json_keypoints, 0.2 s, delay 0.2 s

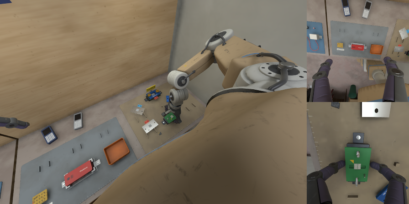R 219 -339 11, 2 -3 -100, 99 -14 2, 59, tips 0 -38 139, 0 38 139. L 358 198 373, 0 0 -100, 0 -100 0, 126, tips 0 75 146, 0 -74 147. Base. Head -42 54. Camera 71 -50 606, 43 -39 -82, -67 -75 0
{"right": {"points": [216.8, -335.8, 131.2, 179.4, -333.4, 10.5, 258.0, -344.6, 12.0], "thumb": [0.0, -38.5, 139.0], "index": [0.0, 37.6, 139.2]}, "left": {"points": [358.3, 197.9, 492.7, 358.1, 124.9, 372.6, 358.0, 271.0, 372.7], "thumb": [0.0, 74.6, 146.0], "index": [0.0, -74.0, 146.6]}, "base": [0.0, 0.0, 0.000], "head": [-0.730, 0.951]}

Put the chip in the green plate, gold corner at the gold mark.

{"right": {"points": [215.9, -333.2, 142.0, 183.6, -332.4, 21.4, 252.0, -340.1, 22.6], "thumb": [0.0, -32.0, 133.0], "index": [0.0, 29.0, 130.7]}, "left": {"points": [358.2, 197.7, 492.7, 358.0, 124.8, 372.7, 357.9, 270.9, 372.8]}, "base": [0.1, 0.1, 0.000], "head": [-0.728, 0.950]}
